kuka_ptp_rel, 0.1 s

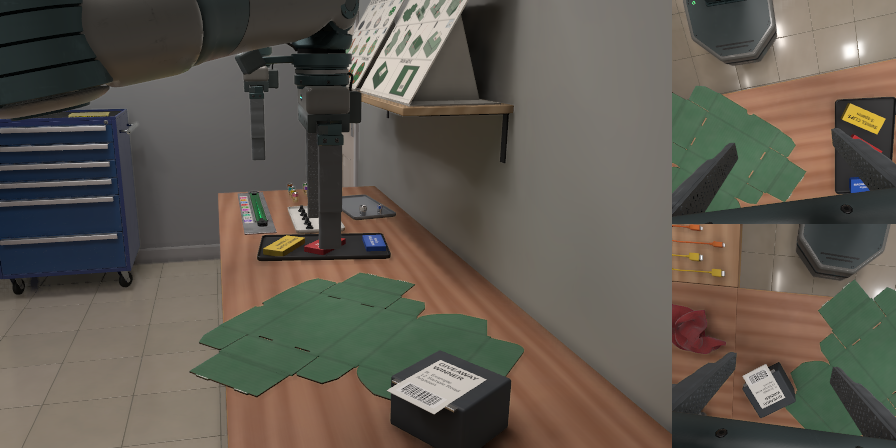R joints 100 44 -89 92 -83 98 -131, 645 -285 1092, 0 0 -100, 0 100 0, 128. L joints 101 48 -87 107 -80 98 -120, 575 263 1102, 0 0 -100, 0 100 0, 128. Torso joints 733. Base. Camera 562 -1021 1298, 13 95 -27, 99 -14 -1

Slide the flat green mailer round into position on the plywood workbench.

R: PTP_REL {A1 0.03, A2 0.06, A3 0.02, A4 0.13, A5 0.01, A6 0.01, A7 0.08}
L: PTP_REL {A1 0.03, A2 0.04, A3 0.02, A4 0.12, A5 0.02, A6 0.01, A7 0.08}
SET_base({forward 7.5, left 12.8, turn_left -2.17})
